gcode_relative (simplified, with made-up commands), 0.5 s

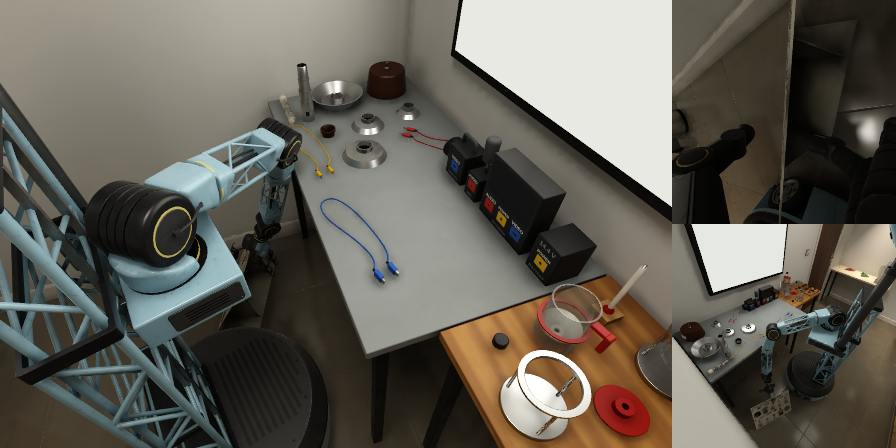R 285 536 272, -40 31 -86, 69 -51 -51, 62, tips 0 -52 176, 30 125 157, 0 33 162, -30 121 160. Base. Camera 119 -599 1562, 33 61 -72, 84 -54 -6

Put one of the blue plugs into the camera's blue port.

G91 G1 X0.0 Y0.0 Z0.0 A0.0 B0.0 C0.0 S30.1
M100 (thumb) 0.0 17.6 -17.4
M100 (middle) 0.0 -9.9 -0.1
M100 (base) 0.1 0.0 0.0
